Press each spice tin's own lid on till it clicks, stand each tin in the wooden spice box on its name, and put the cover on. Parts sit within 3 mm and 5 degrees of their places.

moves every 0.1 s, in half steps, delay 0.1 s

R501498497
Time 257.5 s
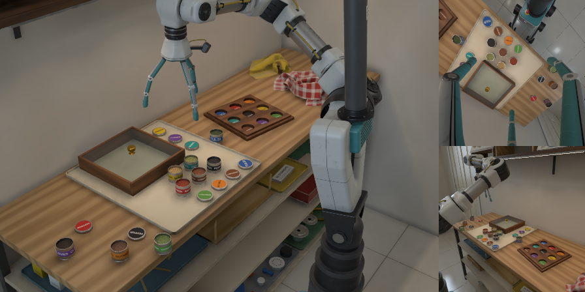C532 R472675595500600500454500411175t500404700i583548700m417548700e543619651

R500508487t500506500i495497500m505497500
R498524470500504500500t500512500i490494500m510494500
R493546447500506500500t500512500i490494500m510494500
R489564425500508500500t500511500i491495500m509495500
R487576412500510500500t500511500i490495500m510495500e454516463
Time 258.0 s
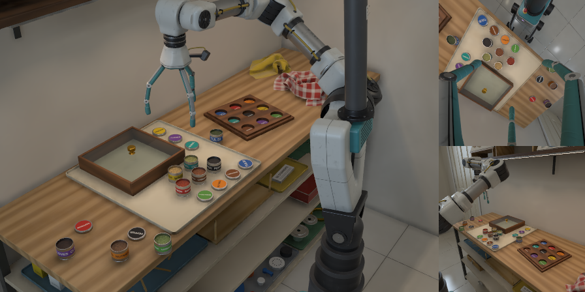C532 R471680590500600499451500413154t500417700i573542700m427542700e541620650

R488584405500510500500t500511500i490495500m510495500
R487584403501512502500t500511500i491495500m509495500
R487586403501512502500t500511500i491494500m509494500
R486586402500510500500t500511500i491494500m509494500
R486586402500510500500t500511500i491494500m510494500e446530438
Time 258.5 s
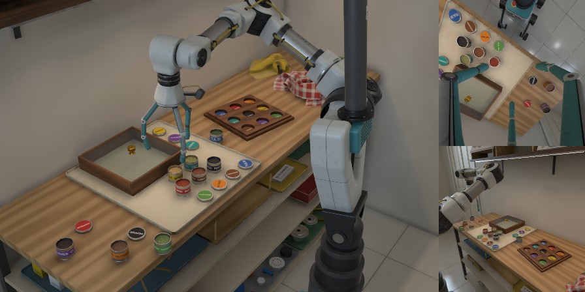C532 R468701567500600500444501417116t500437700i556532700m444532700e527625637

R485586404500510500500t500511500i490495500m510495500e450532438
R487582408499510503500t500511500i490495500m510494500e455530438
R490570422499510503500t500511500i490494500m510494500
R492556437498508501500t500511500i490494500m510494500
R497534459t500505500i496497500m504498500
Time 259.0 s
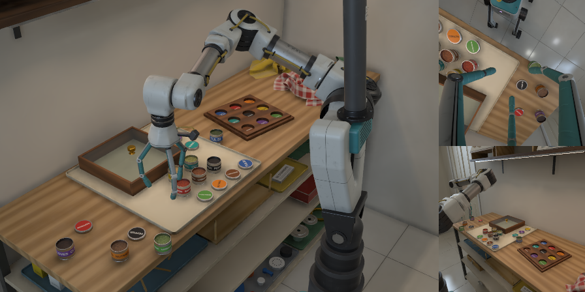C532 R465718549500600500438501422080t500455700i541524700m459523700e517631623

R498516479t500504500i496498500m504498500
Rt500506499i493496499m507496499
R501500497t500518496i478487495m522487495
Rt500504499i495497499m505497499
Rt500494501i506503501m494503501
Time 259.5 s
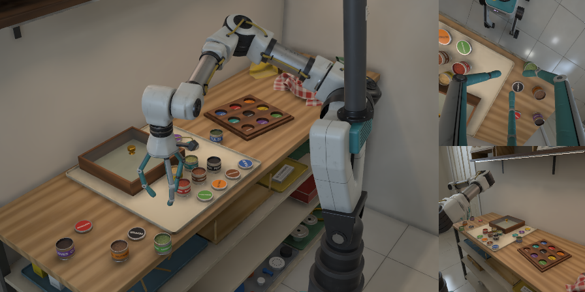C532 R464721546500600500437500422044t500470697i524514697m476514697e516633621

hold
hold
R501496497
hold
hold
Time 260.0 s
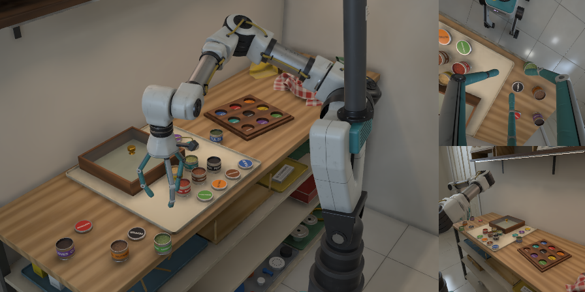C532 R464720546500600500437500422069t500459699i536520699m464520699e516633621

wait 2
R501500497e501496497
Re500494496
Re501488493
Re504484494
R503502496e501486493
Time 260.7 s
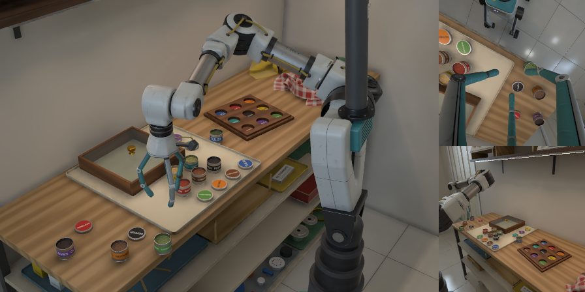C532 R464720546500600500437500422069t500459699i536520699m464520699e516630620

Re500482491
Re502478490
R503498496e503478492
Re500484491
Re502486495
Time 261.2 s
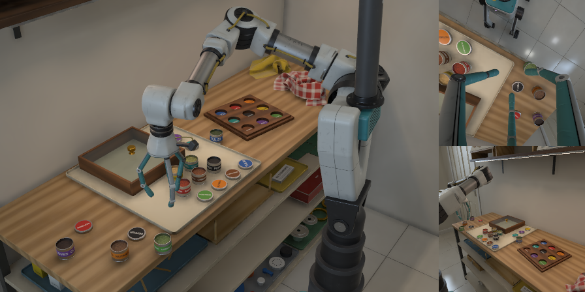C532 R465720546500600500437500422069t500459699i536520699m464520699e517625618

R499498498
hold
hold
hold
R499500476
R496506453
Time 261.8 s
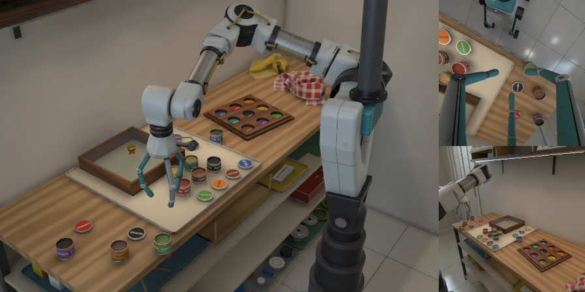C532 R464720546500600500437500422069t500459699i536520699m464520699e517624617

R492524428503502501500
R490546418
R492572428
R495586446e480552452
R499582471e485544467
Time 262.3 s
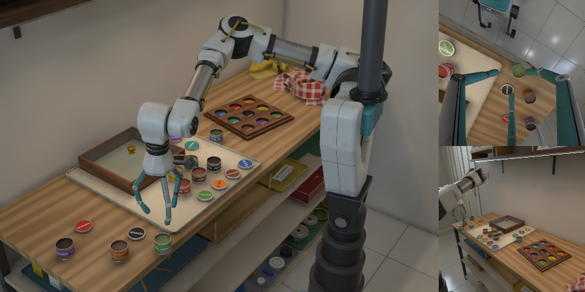C532 R463728533500600501436501423069t500459699i536520699m464520699e512630605

R499564485
R502538495
R502516499
hold
R502498499
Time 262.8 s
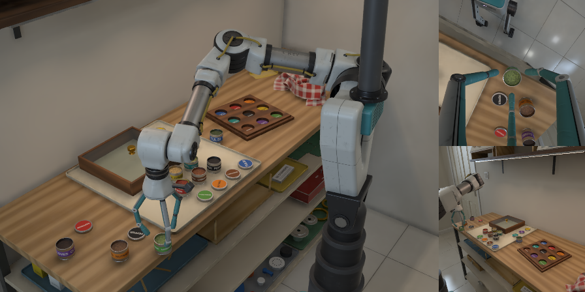C532 R462741529500600501436501423069t500459699i536520699m464520699e510637601

hold
R502500499t500503500i498499500m502499500
R502514499498498501500t500505500i496498500m504498500
R504530498t500505500i496498500m504498500
R504532500t500505500i496498500m504498500
R503522501t500505500i496498500m504498500
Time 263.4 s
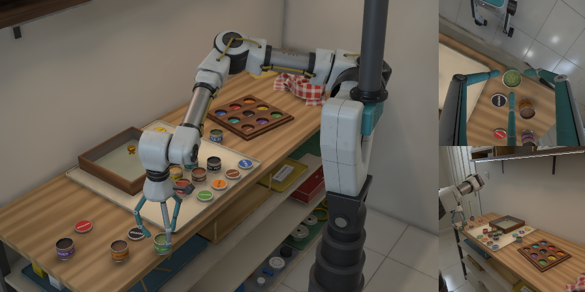C532 R462743529500600500437500422062t500463699i533519699m467519699e510638601

R502508499t500505500i496498500m504498500
Rt500505500i496498500m504498500
Rt500505500i496498500m504498500
Rt500505500i496498500m504498500
Rt500505500i496498500m504498500
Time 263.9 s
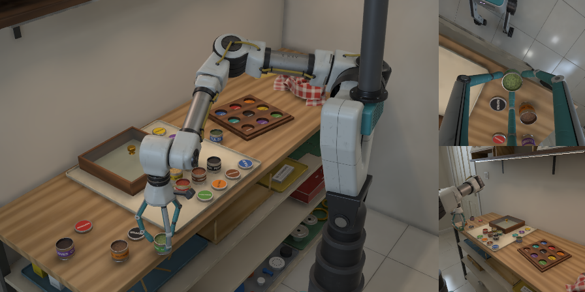C532 R463746529500600500437500422048t500471699i527516699m473516699e510640601

Rt500499500i496498500m500499500
Rt500503499i496498499m504497499
Rt500508498i490494497m511493497
R498496501t500515496i485491495m518490495
R492492506t500515496i484490495m519490494
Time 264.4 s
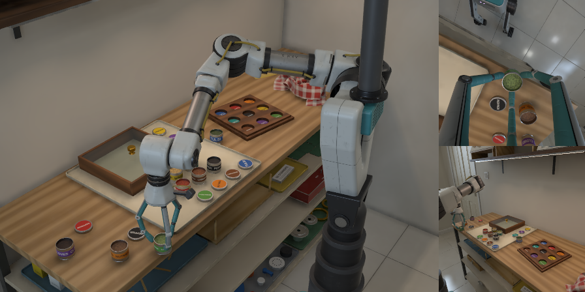C532 R462746529500600500437500422043t500474699i524514699m475515699e510640601

R481492516m518489494
R472494523i484490495
R473500523
R482504514
R492504506
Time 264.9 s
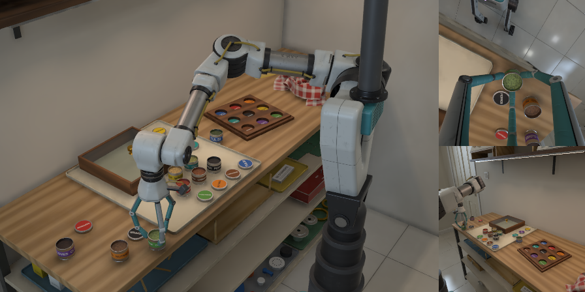C532 R458746533500600500437500422042t500474699i524514699m476515699e510641602

R498502501
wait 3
Rt500507499i491495498m508494498
R502496499t500501500i500500501m500500501
R502494499t500499500i501500500m499501500
R502490499t500499500i501501500m499501500
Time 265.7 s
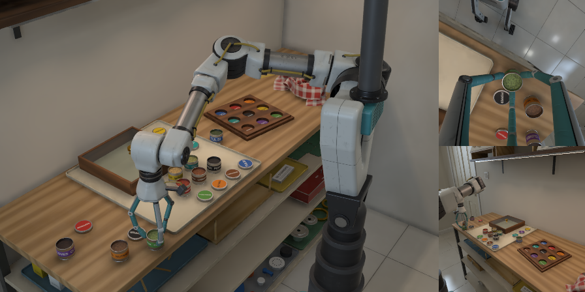C532 R457746533500600500437500422044t500474699i525514700m475515700e510642602

R502478499t500498499i502501499m499501499e502484499
R500464500t500497500m498501500
R493456504500502500500t500491500i507504500m493503500
R481458512500506500500t500488500i509505500m491504500
R459472525500512500500t500490500m493503500
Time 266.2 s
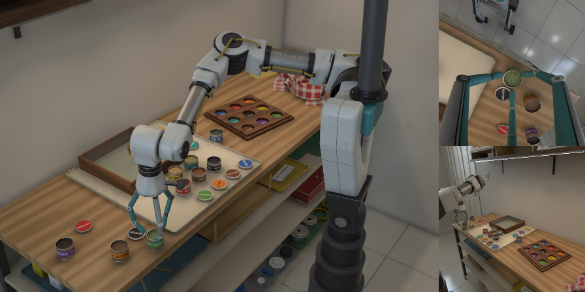C532 R457741533499600500437500422052t500469699i528516699m471518700e510638603

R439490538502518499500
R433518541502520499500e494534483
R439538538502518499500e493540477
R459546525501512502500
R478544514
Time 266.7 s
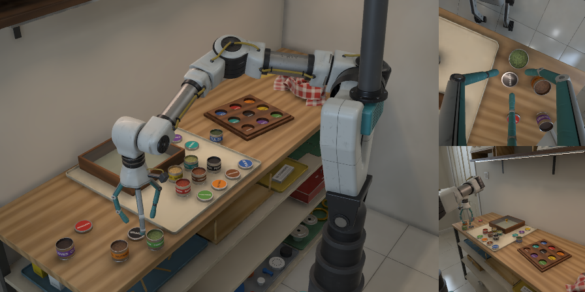C532 R443742542501600500427501431069t500459699i536520699m465521699e509644600

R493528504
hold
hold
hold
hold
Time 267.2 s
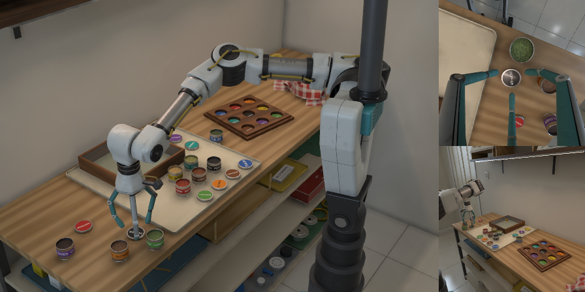C532 R442747543500600501426500432069t500459699i536520699m465521699e509646599

hold
hold
R484494513
R462490526
R437490543
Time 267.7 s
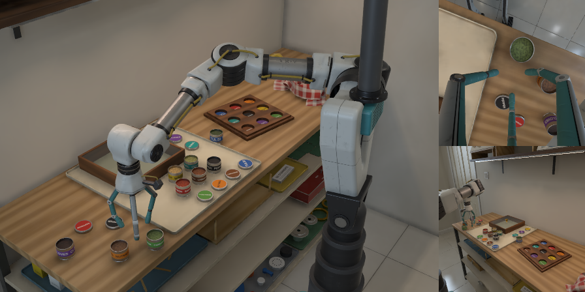C532 R440747544499600501426500432069t500459699i536520699m465521699e509647599

R425496552
R432504551e496540448
R446508539
R469506523
hold
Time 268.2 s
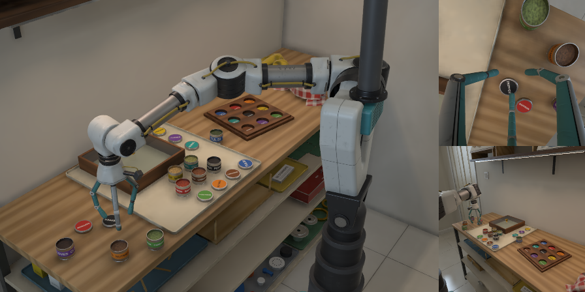C532 R425747554500600500426500432069t500459699i536520699m465521699e508655590

hold
R503498501
hold
hold
hold
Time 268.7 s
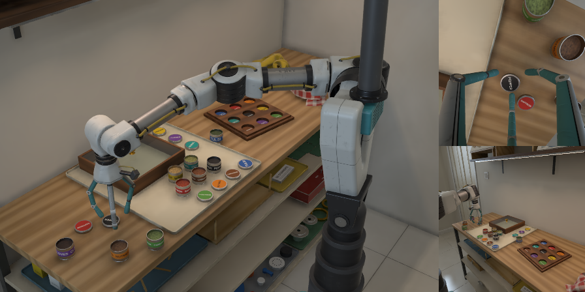C532 R424748555500600501426500432069t500459699i536520699m465521699e508655589

R504496500
hold
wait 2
R503496501
R503494501
hold
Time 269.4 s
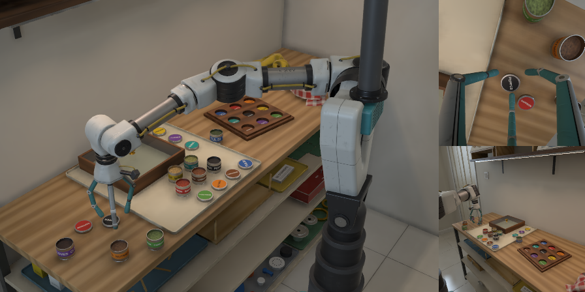C532 R425747555500600501426500432069t500459699i536520699m465521699e508655590

hold
hold
R504488498
R504480498
R504480498
hold
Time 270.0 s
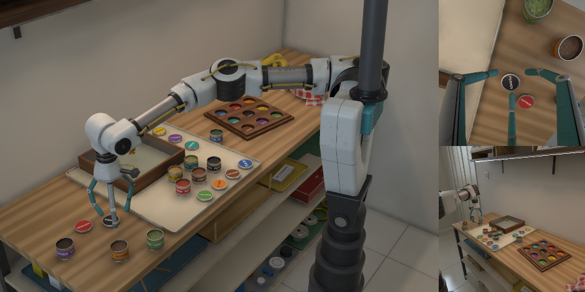C532 R425746555499600501426500432069t500459699i536520699m465521699e508653591

hold
hold
B500501500
B500510500
B499525500
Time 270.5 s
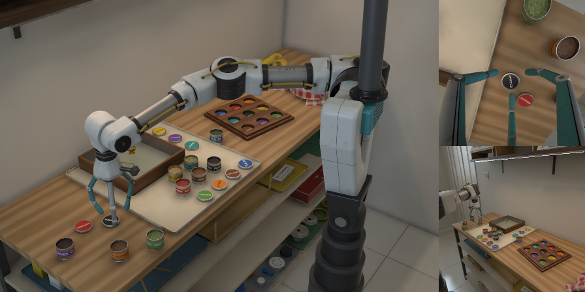C532 R425744555499600500426500432069t500459699i536520699m465521699e508653591

R499500494 B499538500
B499543500
B499537500
B499520500
hold
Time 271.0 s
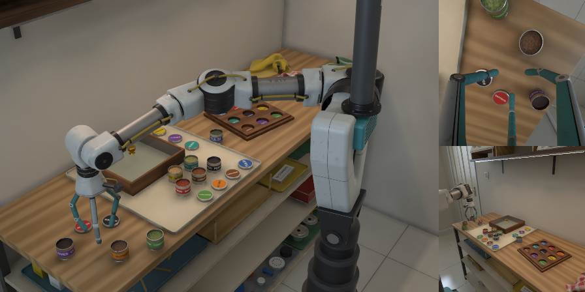C532 R415745534500600502426501432069t500459699i536521699m465521699e499653572

hold
hold
hold
hold
hold
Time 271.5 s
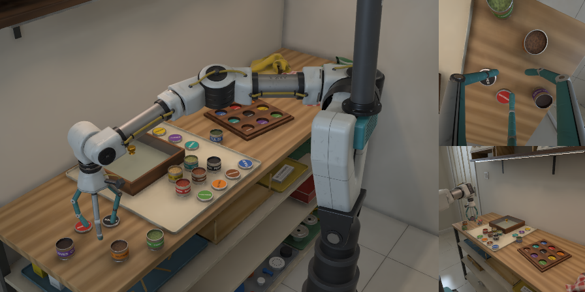C532 R417744539499600500426500432069t500459699i536521699m465521699e500653575

hold
hold
hold
hold
R509498522500502500500 B500500500
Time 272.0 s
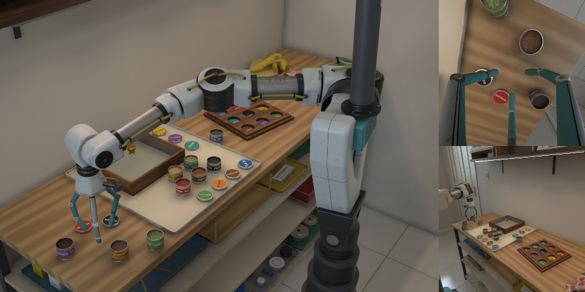C532 R416745537500600501426500432069t500459699i536521699m465521699e500653573

R516498548500504500500
R522498579500506500500
R526500595498506501500e511480597
R524508587497506499500
R519516564
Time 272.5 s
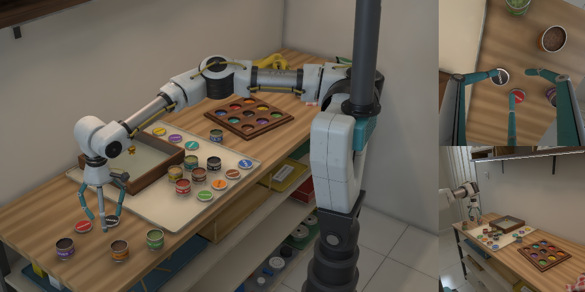C532 R420745553499600500424500435069t500459699i536521699m465521699e502649591

R513516534
hold
hold
hold
hold
hold
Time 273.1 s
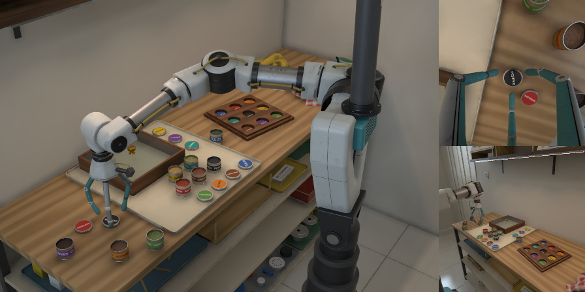C532 R421747557500600500423500436069t500459699i536521699m465521699e503650595

hold
R500498496
hold
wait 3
R501500497
R501506497
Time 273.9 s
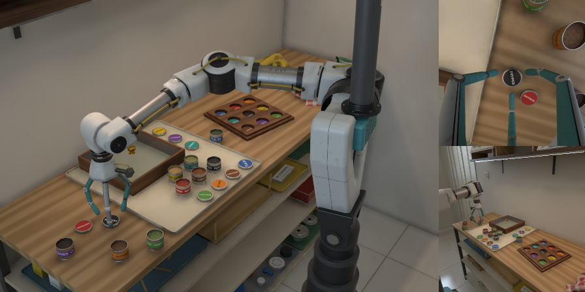C532 R421747557500600500423500436069t500459699i536521699m465521699e503650594

R501510497503502501500
R504512498
R504512498
R502510499
R501510497
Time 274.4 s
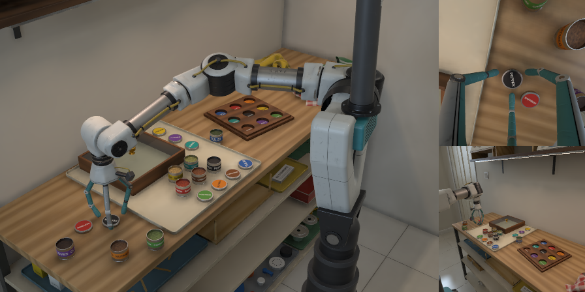C532 R421750557500600501423500436069t500459699i536521699m465521699e502651594

R501510497
R501510497
R502510499
R502508499
R502498499
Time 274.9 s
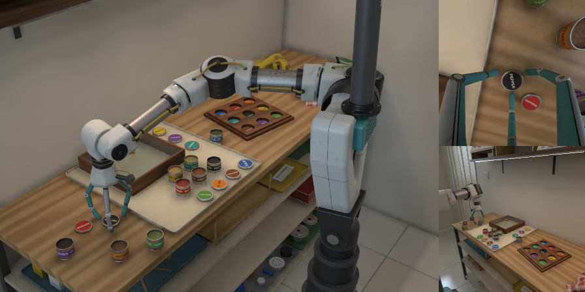C532 R421752557500600501423500436069t500459699i536520699m465521699e502653593

hold
Ri500500501
Rm499500500
Ri500500501
hold
Rm501500500
R501498497500500500500t500504500i496497500m504498500
hold
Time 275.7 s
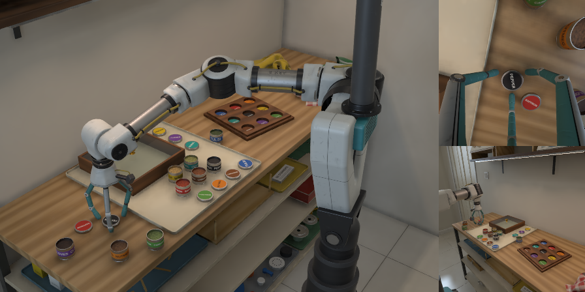C532 R421752557500600500423500436068t500460699i536520700m465520699e502653593

Rt500504501i495497500m504497500
R501500497t500504501i495498500m504497500
Rt500505500i495498500m504497500
R502502499t500506500i495498500m504498500
Rt500506500i495497500m505498500
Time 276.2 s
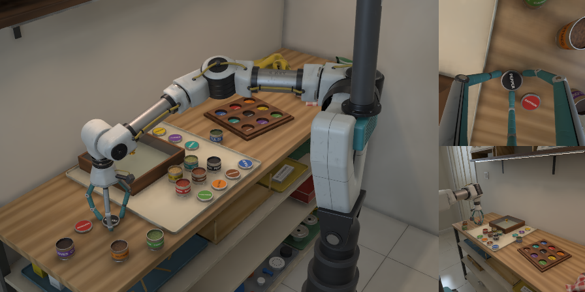C532 R421752557500600500423500436055t500467700i530517700m471517700e502653593

Rt500505500i495497500m505498500
Rt500506500m504497500
Rt500505499i494497499m505497499
R505486502t500510497i486492496m513492496
R510464506t500516495i478487493m521487493
R526440525500500500500t500516495i478487493m522487493
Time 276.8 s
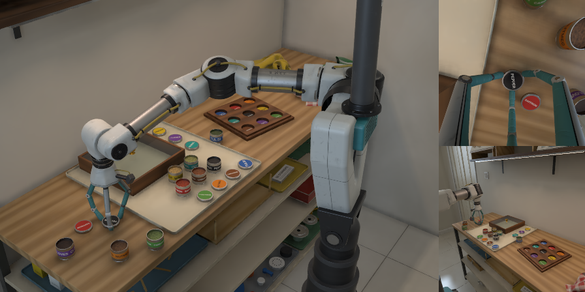C532 R421752557500600500423500436048t500472700i528517700m474516700e502653594

R550430544499498498500
R569434570498500496500e541440603
R583448583m522487493e552444611
R591464591497500495500e561452610
R596476591e566468608
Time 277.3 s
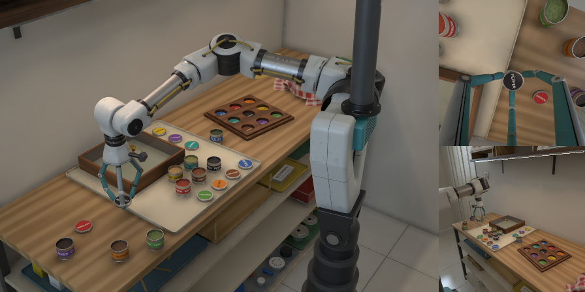C532 R434739570501600500423500436046t500473699i527516699m474515699e512639617

R596486592497500495500e573476604
R595490593497500495500e577482598
R595494593497500495500e579484590
R595496593499500494500e584490585
R595498593499500494500e588494581
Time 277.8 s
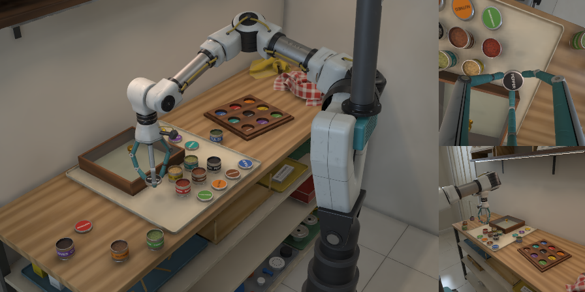C532 R453736589503600497423501436046t500473699i527516699m474515699e526634635

R595498593e593496576
R595498593497500495500e596494570
R596498592
R593498590497500495500
R592500588i478488494m523488493
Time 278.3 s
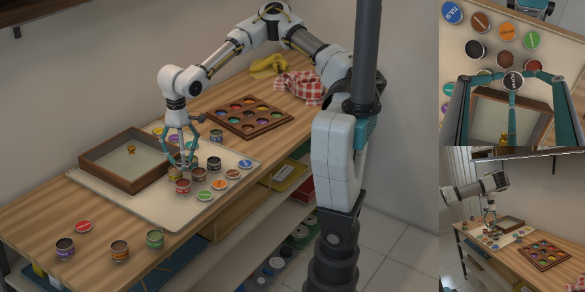C532 R476736613506600495423502436046t500473699i527516699m474515699e552633655

R577504575500500496500e582508541
R559510558e562506529
R538510535501500497500
hold
hold
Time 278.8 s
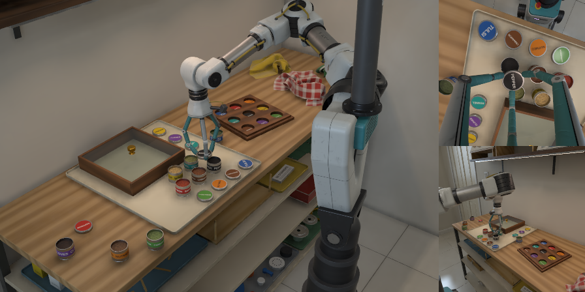C532 R490738627508600495423503436046t500473699i527516699m474516699e565634661

R501500497
hold
hold
R511502495
R526508489501500497500i477489493
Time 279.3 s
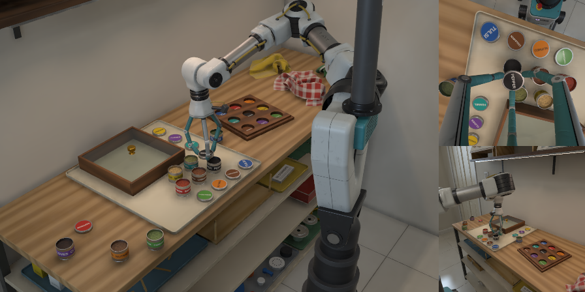C532 R491738627509599495423503436046t500473699i527516699m474516699e565634661

R536512486
R532512488
R522510491
R514506493
R511504495502500504500
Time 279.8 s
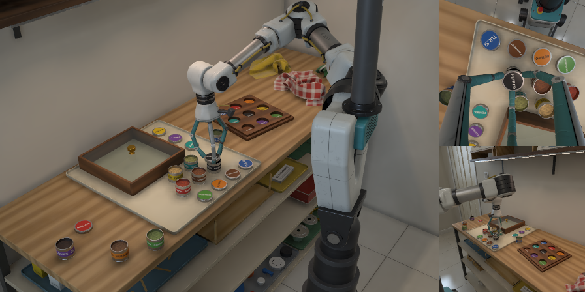C532 R497741625510599495423505436046t500473699i527517699m474516699e568636662

R511502495503500510500
R511504495505500515500t500513497m523489493
R509506495506500517500
R506506495505500513500
hold
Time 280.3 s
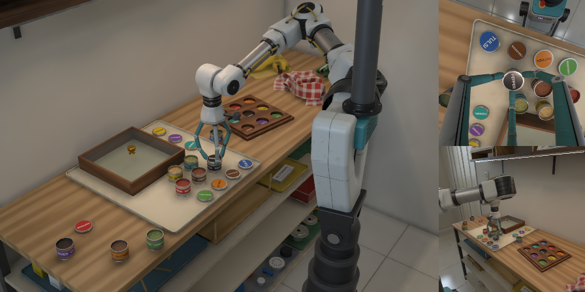C532 R498743625502600498423501436046t500473699i527517699m474516699e573637664

hold
hold
hold
R501500497t500526491i462479485m540480483
R501502497t500543482i443467469m558469467
R501508497t500548479i438464463m563465461
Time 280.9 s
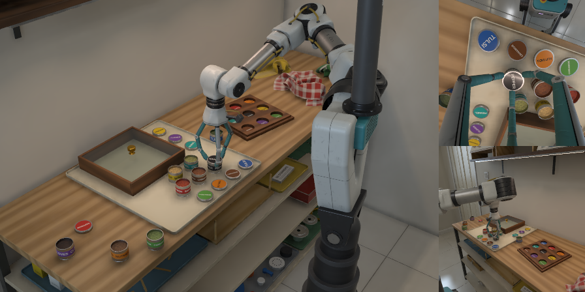C532 R498743625499600499423499436045t500474698i527517699m475516699e575638665

R501514497i437464462
R501518497i436465462m562464461e498504501
R501524497
Ri435466463
Rt500548478i438465464m559463464
